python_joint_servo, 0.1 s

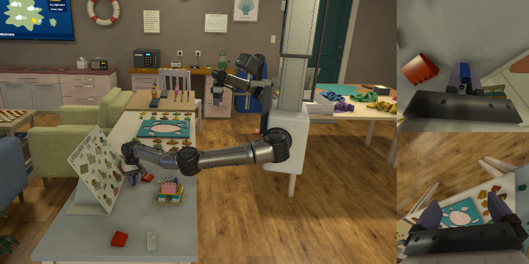R joints 107 74 -82 110 -76 111 -141, 420 -420 292, 0 0 -100, 0 100 0, 94. L joints 77 16 -72 38 71 -88 -24, 715 227 25, 0 0 -100, 69 72 0, 15. Torso joints 277. Base. Camera 65 1511 832, 22 -91 -36, -97 -25 2
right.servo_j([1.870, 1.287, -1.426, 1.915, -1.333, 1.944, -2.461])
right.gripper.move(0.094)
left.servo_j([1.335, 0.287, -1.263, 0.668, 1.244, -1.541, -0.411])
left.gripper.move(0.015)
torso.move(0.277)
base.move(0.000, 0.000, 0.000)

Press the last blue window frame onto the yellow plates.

right.servo_j([1.867, 1.289, -1.427, 1.919, -1.334, 1.940, -2.460])
left.servo_j([1.335, 0.399, -1.292, 0.895, 1.285, -1.579, -0.386])
left.gripper.move(0.000)
torso.move(0.279)
